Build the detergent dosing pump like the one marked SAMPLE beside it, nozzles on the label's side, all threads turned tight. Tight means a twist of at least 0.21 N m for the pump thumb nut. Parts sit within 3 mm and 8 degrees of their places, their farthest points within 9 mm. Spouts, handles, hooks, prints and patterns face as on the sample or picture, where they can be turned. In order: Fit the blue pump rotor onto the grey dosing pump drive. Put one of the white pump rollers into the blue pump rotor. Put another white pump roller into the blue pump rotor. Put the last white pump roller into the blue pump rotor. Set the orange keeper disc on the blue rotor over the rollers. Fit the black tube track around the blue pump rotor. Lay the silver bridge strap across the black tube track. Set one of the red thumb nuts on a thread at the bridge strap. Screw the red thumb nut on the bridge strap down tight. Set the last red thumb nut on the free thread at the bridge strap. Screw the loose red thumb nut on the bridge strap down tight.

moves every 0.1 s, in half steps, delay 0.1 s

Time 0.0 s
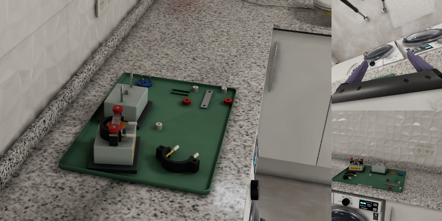C528 R608646507500600500465500406110e653614433

hold
B502499500
B509495500
B518489500
B528482500
B536477500
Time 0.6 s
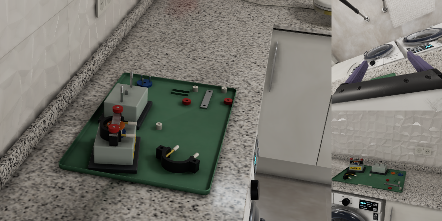C528 R606646510499600501465500406110e651614436

B544473500
B550469499
B556466499
B559463500
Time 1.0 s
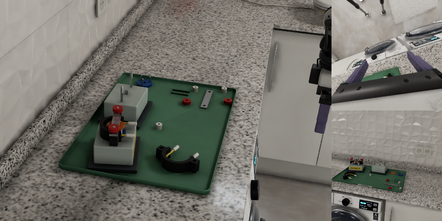C528 R594646525499600500465500406110e639614452

B562462500
B562462500
B562462499
B559463500
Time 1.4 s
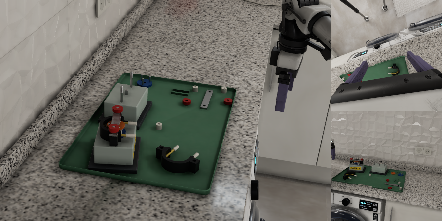C528 R576646549500600500465500406110e621614475

B556465500
B551469500
B544473499
B537477499
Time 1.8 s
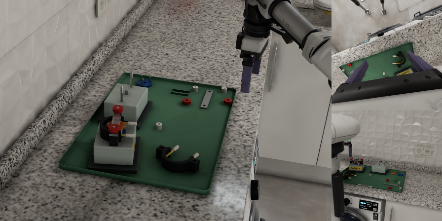C528 R559646570500600500465500406110e604614496

B529482500
B520488500
B510494500
hold
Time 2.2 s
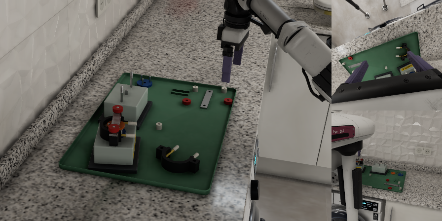C528 R550646582500600500465500406110e595614508

hold
hold
hold
hold
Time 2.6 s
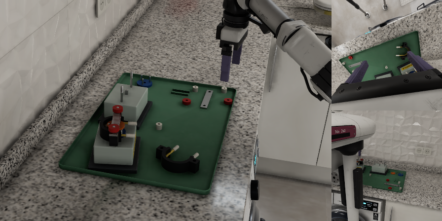C528 R550646582500600500465500406110e594614508

E510503
E535511
E568521
E595529
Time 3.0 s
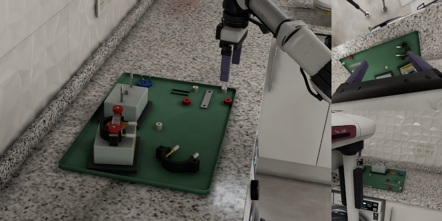C528 R550646582500600500465500406110e594614508

E604531
E590527
E559518
hold
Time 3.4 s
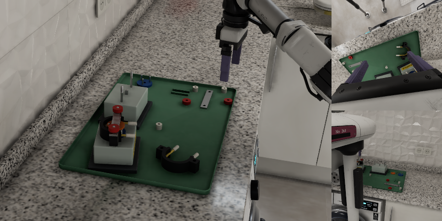C528 R550646582500600500465500406110e594614508

hold
hold
hold
hold
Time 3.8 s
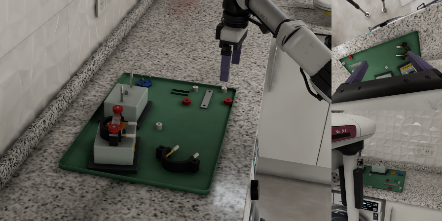C528 R550646582500600500465500406110e594614508

hold
R494504510500498500460
R487510522500494500460
R477520544500490500460e457492524
R465530562500484500500e429506534
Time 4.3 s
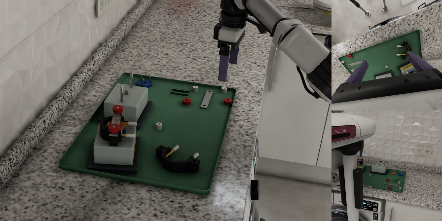C528 R548647585500600500468500405110e593614509

R457538578500482500463e416502548
R452542588500478500500
R450542591500478500500
R451542592501478502500e413514568
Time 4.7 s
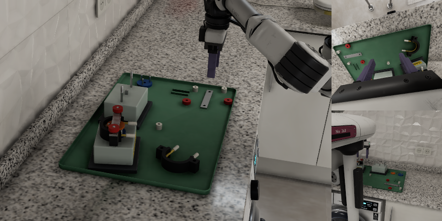C528 R539655601500600500481500402068e578613519

R450542591501478502500e414522572
R451544592501478502500
R450542591501478502500e429520580
R451540592501478502500e429538580
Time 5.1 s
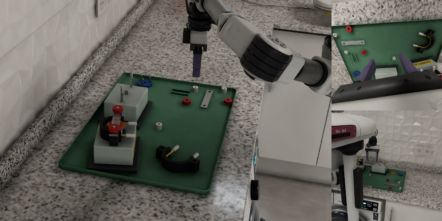C528 R529663620500600499496499400068e561614533

R448542591502478499500
R448544591502476499500
R448542591501476502500
R451542592501478502500
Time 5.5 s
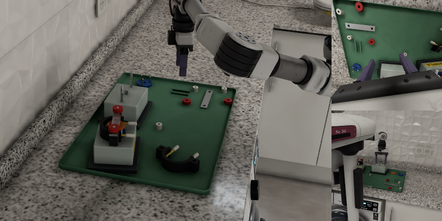C528 R519672638501600500512500401068e548620550

R448542591501478502500
R448544591501478502500
R448542591501478502500
R450542591501478502500
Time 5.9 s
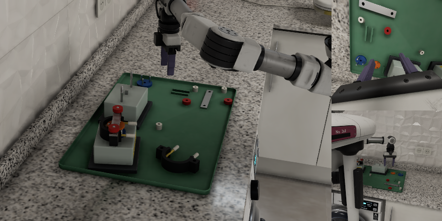C528 R509680656500600499527499404068e541624570

R450544589501478502500
R451544586501478502500
R455540577502482501500
R462536566502484501500
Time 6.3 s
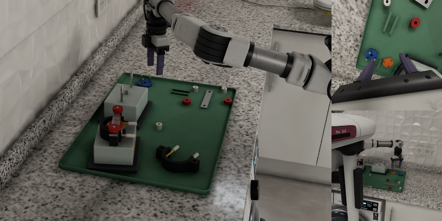C528 R500689674500600499541499409068e538631590

R468534557501486502500
R472536547501488502500
R481534530500492500500
R491530511
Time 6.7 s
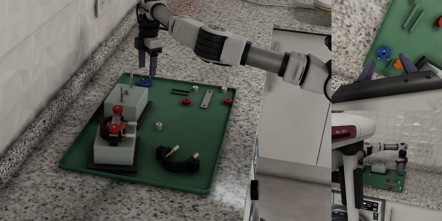C528 R494696685500600500549500413068e540637606

R498518501
hold
hold
hold
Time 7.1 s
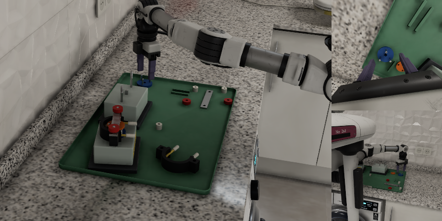C528 R493699686500600500550500413068e540639609

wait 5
R500508500
R499520502
R499534502
R497540503502500499500
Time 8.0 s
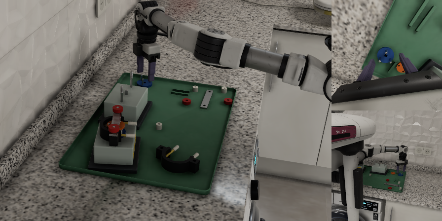C528 R493702686500600500550500413068e540640609

R497538503
R498528501
hold
R500504500
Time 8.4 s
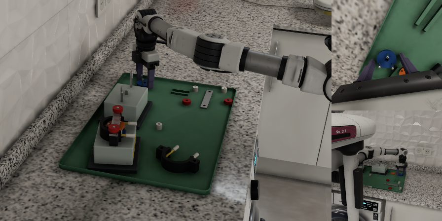C528 R493708686500600501550500413068e539644609

hold
R500500500501500502460
R500500500500500500460
R500500500500500500460
hold
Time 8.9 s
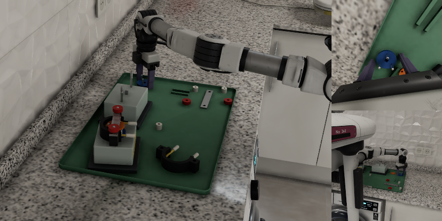C528 R492708686500600501550501413068e539644609

R500500500500500500460
R500500500500500500490
R500500500500500500490
R500500500500500500490
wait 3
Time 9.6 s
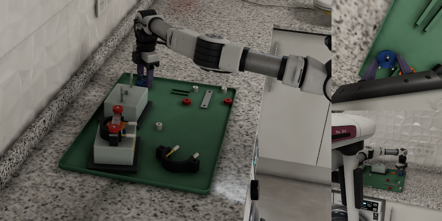C528 R492708686500600501550501413053e539644609

hold
R500490500
R500474500
R498446494500496500500
R496426487500488500500
R492410471500474500500
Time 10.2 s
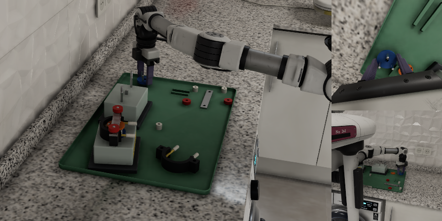C528 R492704686500600501551501414053e540641609

R490408457500460500500
R486414442500446500500
R483426430500438500500
R482440426499434498500
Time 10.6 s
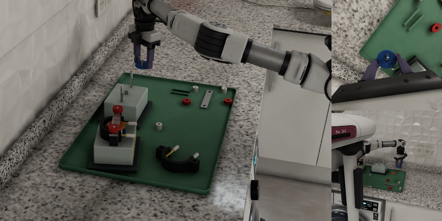C528 R490686678500600501571501430053e539632602

R481452424499432498500
R481462424500432500500
R481468424498432501500
R483474424498432501500
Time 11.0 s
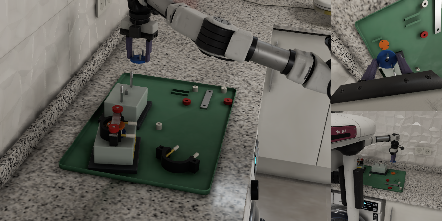C528 R487675663500600501595500469053e540625590

R482478426500432500500
R482486426500432500500
R482494428499434498500
R484508434499440498500
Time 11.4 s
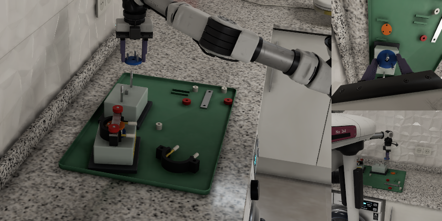C528 R483670648499600501599500517053e541621579

R486518444500450500500
R490532457498460501500
R493540467498470501500
R496548478500480500500
